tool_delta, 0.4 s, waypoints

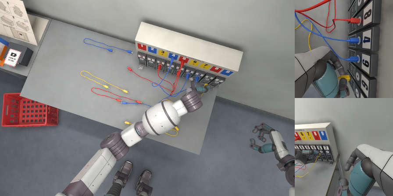R 495 1023 -26, -57 80 18, 38 7 92, 13, tips 24 35 133, 26 82 135, 9 54 92. L 321 1158 243, 83 42 36, 48 -88 -7, 1, tips 24 -41 133, 28 -69 136, 9 -56 78. Base. Camera 1286, -1 99 15, 100 1 0

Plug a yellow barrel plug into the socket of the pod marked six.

R500500500500501500501t500499500i500501500m500500500 L505501503504501494499t501492496i501509495m500500500 B500500500
